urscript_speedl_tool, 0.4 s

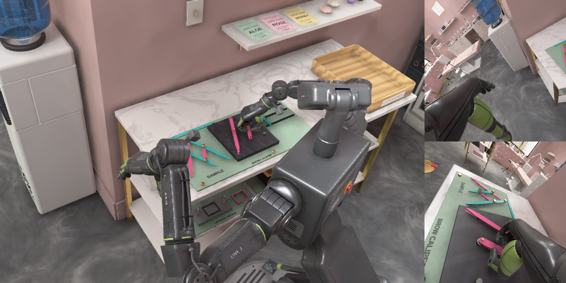R 235 1247 1374, 0 100 -6, -100 0 -10, 3, tips 18 33 107, 19 58 108, 7 44 64, -10 41 58, -22 41 52. L -113 933 804, 0 100 0, 78 0 -62, 96, tips 15 12 123, 21 -106 124, 4 -106 125, -13 -107 122, -28 -104 102. Base. Camera 1289, 5 69 72, 100 -7 0

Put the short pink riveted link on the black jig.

speedl(in_tool([0.000, -0.003, 0.001, 0.00, 0.00, 0.00]), a=5) # right
rq_move(255) # right
set_thumb([0.000, 0.000, 0.000]) # right
set_index([0.000, 0.000, 0.000]) # right
set_middle([0.000, 0.000, 0.000]) # right
set_ring([0.000, 0.000, 0.000]) # right
set_little([0.000, 0.000, 0.000]) # right
speedl(in_tool([0.000, 0.000, 0.000, 0.00, 0.00, 0.00]), a=5) # left
rq_move(0) # left
set_thumb([0.000, 0.000, 0.000]) # left
set_index([0.000, 0.000, 0.000]) # left
set_middle([0.000, 0.000, 0.000]) # left
set_ring([0.000, 0.000, 0.000]) # left
set_little([0.000, 0.000, 0.000]) # left
set_base([0.000, 0.000, 0.000])
